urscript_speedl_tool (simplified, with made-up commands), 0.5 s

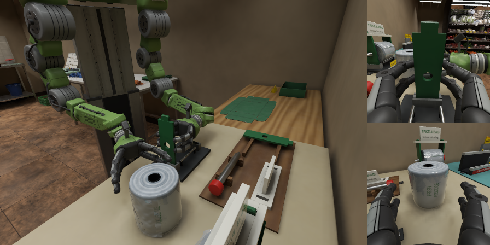R -120 320 387, 53 19 -83, -84 0 -54, 126, tips 18 -74 147, 18 74 147, -18 74 147, -18 -74 147. L -62 290 496, -55 -1 -84, -84 -1 55, 49, tips 19 31 146, 18 -34 146, -18 -34 146, -18 31 146. Base. Camera 400, -2 41 91, 100 4 0

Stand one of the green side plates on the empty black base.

right: speedl(in_tool([0.000, 0.000, -0.001, 0.00, 0.00, 0.00]), a=5)
right: rq_move(0)
right: set_thumb([0.000, 0.000, 0.000])
right: set_index([0.000, 0.000, 0.000])
right: set_middle([0.000, 0.000, 0.000])
right: set_ring([0.000, 0.000, 0.000])
left: speedl(in_tool([-0.025, 0.002, 0.001, 0.00, 0.00, 0.00]), a=5)
left: rq_move(185)
left: set_thumb([0.000, 0.000, 0.000])
left: set_index([0.000, 0.000, 0.000])
left: set_middle([0.000, 0.000, 0.000])
left: set_ring([0.000, 0.000, 0.000])
set_base([0.000, 0.000, 0.000])
